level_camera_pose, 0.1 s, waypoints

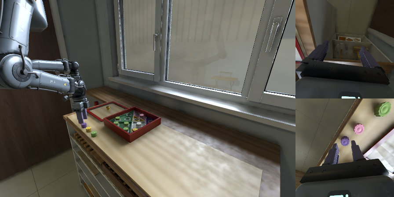R -393 400 716, 0 100 0, -3 0 100, 40. L -624 335 1137, 0 100 0, -67 0 74, 94. Base. Camera 1206, 0 35 94, 100 -1 0
R402600429500600500497500600040 L344584534500600500433500574094 B500500500

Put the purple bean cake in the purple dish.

R401604429500600500498500600040
